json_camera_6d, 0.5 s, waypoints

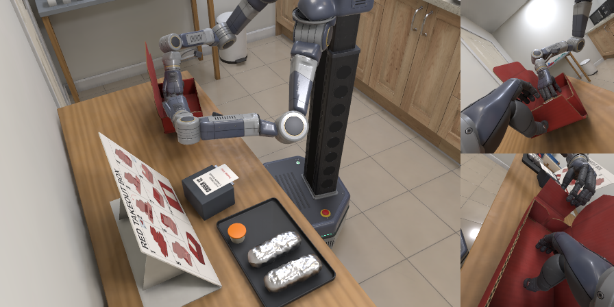R -194 -188 1558, 6 74 67, 5 67 -74, 72, tips 16 3 124, 21 90 125, 5 90 125, -13 92 122, -27 94 107. L -170 -136 1365, -15 20 97, 29 94 -15, 53, tips 15 -12 124, 21 -80 125, 4 -81 125, -12 -81 121, -27 -83 109. Base. Camera 916, -6 -74 -67
{"right": {"position": [-0.194, -0.188, 1.558], "rotation": [0.997, -0.075, -0.002, 0.049, 0.669, -0.742], "gripper": 0.072, "thumb": [0.016, 0.003, 0.124], "index": [0.021, 0.090, 0.125], "middle": [0.005, 0.090, 0.125], "ring": [-0.013, 0.092, 0.122], "little": [-0.027, 0.094, 0.107]}, "left": {"position": [-0.170, -0.136, 1.365], "rotation": [0.945, -0.262, 0.198, 0.294, 0.943, -0.153], "gripper": 0.053, "thumb": [0.015, -0.012, 0.124], "index": [0.021, -0.080, 0.125], "middle": [0.004, -0.081, 0.125], "ring": [-0.012, -0.081, 0.121], "little": [-0.027, -0.083, 0.109]}, "base": [0.000, 0.000, 0.000]}

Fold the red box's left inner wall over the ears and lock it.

{"right": {"position": [-0.194, -0.181, 1.567], "rotation": [0.996, -0.086, -0.004, 0.055, 0.671, -0.739], "gripper": 0.074, "thumb": [0.015, 0.002, 0.124], "index": [0.020, 0.091, 0.125], "middle": [0.005, 0.091, 0.126], "ring": [-0.013, 0.093, 0.122], "little": [-0.028, 0.094, 0.108]}, "left": {"position": [-0.183, -0.187, 1.395], "rotation": [0.942, -0.266, 0.202, 0.298, 0.943, -0.147], "gripper": 0.050, "thumb": [0.016, -0.016, 0.125], "index": [0.021, -0.079, 0.125], "middle": [0.004, -0.080, 0.126], "ring": [-0.012, -0.081, 0.121], "little": [-0.027, -0.083, 0.109]}, "base": [0.000, 0.000, 0.000]}
